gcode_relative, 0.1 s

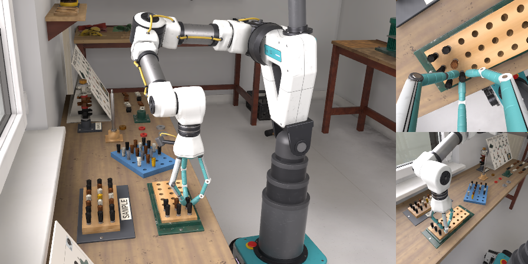R 398 160 52, 0 0 -100, -88 -47 0, 14, tips 0 -12 199, 12 7 199, -12 7 199. Base. Camera 690 1234 700, -26 -89 -37, -96 27 2

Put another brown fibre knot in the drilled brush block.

G91 G1 X0.0 Y0.0 Z0.0 A0.0 B0.0 C0.0 S19.9
